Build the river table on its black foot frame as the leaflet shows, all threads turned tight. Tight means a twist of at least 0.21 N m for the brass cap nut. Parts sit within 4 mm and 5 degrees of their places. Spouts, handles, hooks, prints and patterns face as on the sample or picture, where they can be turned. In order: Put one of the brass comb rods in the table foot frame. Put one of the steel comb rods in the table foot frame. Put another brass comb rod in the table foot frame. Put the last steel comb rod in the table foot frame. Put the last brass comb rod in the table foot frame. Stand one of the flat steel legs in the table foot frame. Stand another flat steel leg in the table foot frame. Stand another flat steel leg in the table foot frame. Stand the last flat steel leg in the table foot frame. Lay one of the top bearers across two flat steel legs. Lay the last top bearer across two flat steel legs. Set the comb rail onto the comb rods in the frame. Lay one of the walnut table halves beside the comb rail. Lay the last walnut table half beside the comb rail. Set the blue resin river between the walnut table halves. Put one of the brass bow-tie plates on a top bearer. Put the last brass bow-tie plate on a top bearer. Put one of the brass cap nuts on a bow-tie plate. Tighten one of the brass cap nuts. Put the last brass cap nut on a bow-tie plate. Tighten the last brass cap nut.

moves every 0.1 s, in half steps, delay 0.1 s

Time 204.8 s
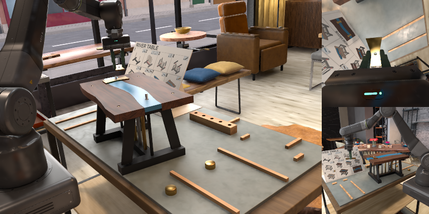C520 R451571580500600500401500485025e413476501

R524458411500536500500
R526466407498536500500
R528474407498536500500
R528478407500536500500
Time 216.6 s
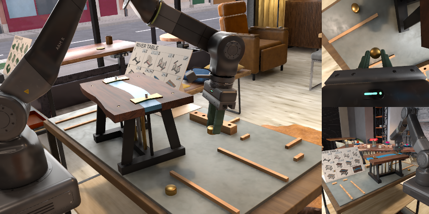C520 R528590458484599499462495592030e462478455

R493404507513426494500
R481416519513422494500
R468426531511422492500
R456438541511422492500
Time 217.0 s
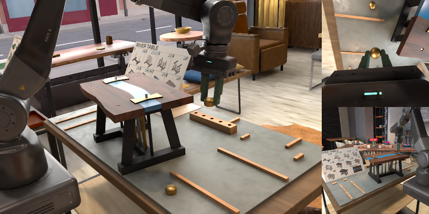C520 R525571462489599501417491556030e449469454

R447448549511422492500
R442460554509422491500
R438470556509422491500
R438478558507422491500
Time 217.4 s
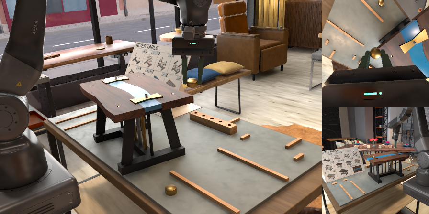C520 R513562474495600503400495498030e434462454

R436482559507422491500
R437486561506422489500
R437490561504422489500
R435494561502420490500
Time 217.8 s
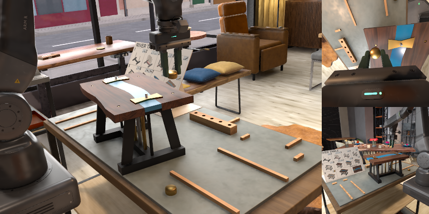C520 R499560488500600505419503442030e422458454

R435496561502422488500
R436498559502422488500
R436498559500422488500
R437500561498422486500
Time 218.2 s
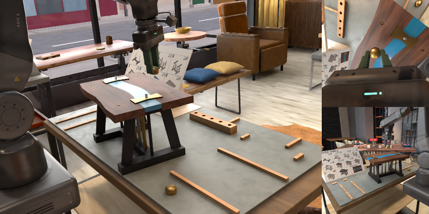C520 R487559499505600507460509409030e415457453

R437500561498422486500
R435500561496422486500
R433502561496424486500
R431504565496432488500
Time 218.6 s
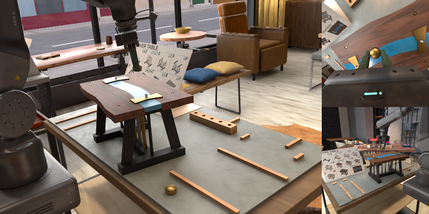C520 R471560515512599510527506404030e407456453

R429508566496442488500
R433510563497456492500
R442514554497472496500
R459516537500486498500
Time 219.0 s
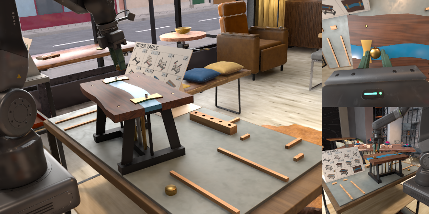C520 R456562529515598511559500419030e404456457

R473518522
R487516510
R496512503500500500500
R500506498
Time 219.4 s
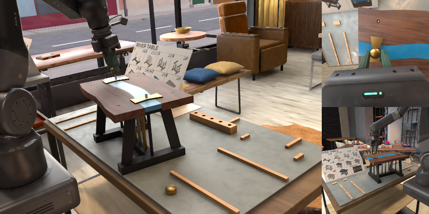C520 R453566532515598511560500420030e404457460

R500502498
R500500498
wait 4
R502500498
hold
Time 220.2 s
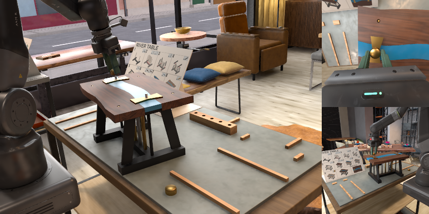C520 R453567532515598512560500420030e404457461

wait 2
R499500496
R499504496
R499508496
R500510498
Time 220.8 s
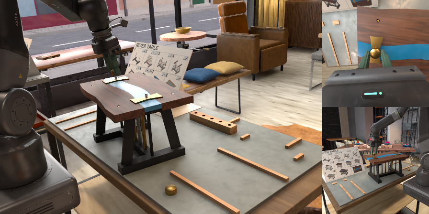C520 R453568532515598512560500420030e404457461

R500510498
R500510498
R500508498
R500504498
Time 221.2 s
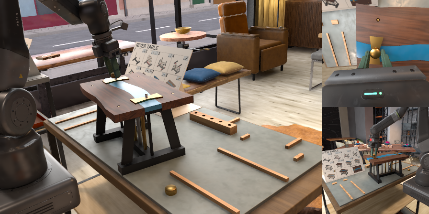C520 R453570532515598512560500420030e405457462

hold
hold
R500502498500500500510
hold
hold
